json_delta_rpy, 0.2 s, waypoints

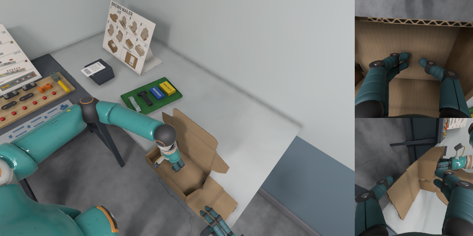R 400 -196 40, 13 88 -46, 8 46 89, 87, tips 0 -53 146, 12 51 147, -12 51 147. L 470 49 18, 9 -4 -99, 2 100 -4, 20, tips 0 19 143, 12 -17 145, -12 -19 146. Base. Camera 240 -182 759, 44 41 -80, 70 -72 2

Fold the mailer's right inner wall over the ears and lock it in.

{"right": {"position": {"x": 11.1, "y": 1.2, "z": 23.8}, "rotation": {"roll": 0.0, "pitch": 0.0, "yaw": 0.7}, "grip": 0.63, "thumb": {"thumb_x": 0.0, "thumb_y": 3.5, "thumb_z": 0.0}, "index": {"index_x": 0.0, "index_y": -2.7, "index_z": 0.0}, "middle": {"middle_x": 0.0, "middle_y": -3.4, "middle_z": 0.0}}, "left": {"position": {"x": -1.0, "y": -1.7, "z": -6.5}, "rotation": {"roll": -0.6, "pitch": 0.3, "yaw": -0.1}, "grip": 0.21, "thumb": {"thumb_x": 0.0, "thumb_y": 2.4, "thumb_z": 2.0}, "index": {"index_x": 0.0, "index_y": -3.3, "index_z": 1.4}, "middle": {"middle_x": 0.0, "middle_y": -1.9, "middle_z": 0.6}}, "base": {"forward": 0.1, "left": 0.0, "turn_left": 0.0}}
